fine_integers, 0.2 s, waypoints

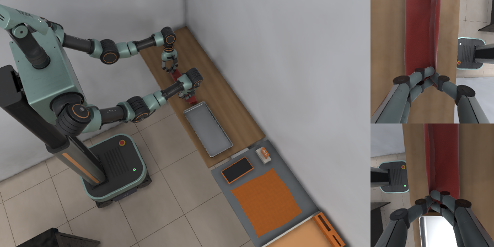R 594 -100 71, -12 20 -97, 99 0 -13, 0, tips 0 -7 146, 12 5 147, -12 4 147. L 594 94 70, -13 -20 -97, -99 1 13, 0, tips 0 7 146, 12 -4 147, -12 -5 147. Base. Camera 247 -857 1493, 17 39 -91, 89 -46 -3
59426,-9992,7135,-20699,-20404,-806,0,0,-729,14624,1152,482,14726,-1151,373,14664,59439,9403,7009,20571,-20429,728,0,0,696,14551,1151,-423,14679,-1152,-450,14679,0,0,0

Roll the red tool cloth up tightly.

59154,-10012,7239,-20734,-20430,-815,53,0,614,13950,1151,-649,14218,-1152,-466,14224,59211,9433,7143,20575,-20444,749,18,0,-500,14001,1152,478,14277,-1152,480,14280,-8,1,0
